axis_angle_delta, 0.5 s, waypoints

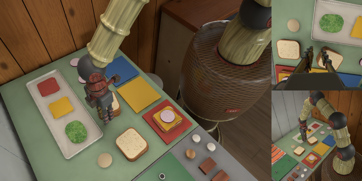R 236 -554 80, 1 0 -100, -69 -72 0, 28. Base. Camera 616 -441 759, -59 2 -80, 4 100 0

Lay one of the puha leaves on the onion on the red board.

position: 0.8 -14.7 -1.2; rotation: -0.69 0.08 0.72 0.6
base: 0.0 0.0 0.0
